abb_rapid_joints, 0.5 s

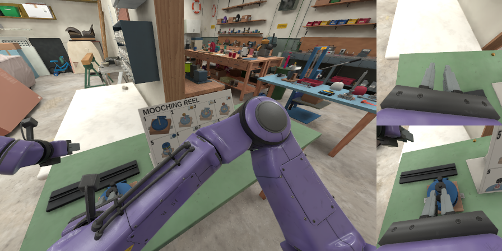R joints 127 -3 90 118 40 103 77, 341 150 130, 75 23 -62, 29 -96 0, 14. L joints 139 75 53 117 52 67 30, 583 334 138, 77 0 -64, 0 -100 0, 24. Torso joints 612. Base. Camera 135 -21 494, 79 -20 -58, -25 -97 0
T_ROB_R: MoveAbsJ [126.7,-3.2,89.6,117.5,39.7,102.6,77.3], vmax, fine, tool0;
T_ROB_R: g_MoveTo 13.9;
T_ROB_L: MoveAbsJ [138.8,75.3,53.2,117.4,51.6,67.0,29.8], vmax, fine, tool0;
T_ROB_L: g_MoveTo 24.0;
Set_torso [612.1];
Set_base [0.0,0.0,0.0];

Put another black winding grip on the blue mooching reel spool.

T_ROB_R: MoveAbsJ [125.9,-2.8,89.0,118.2,39.3,102.1,77.8], vmax, fine, tool0;
T_ROB_R: g_MoveTo 0.3;
Set_base [-0.1,0.0,0.0];
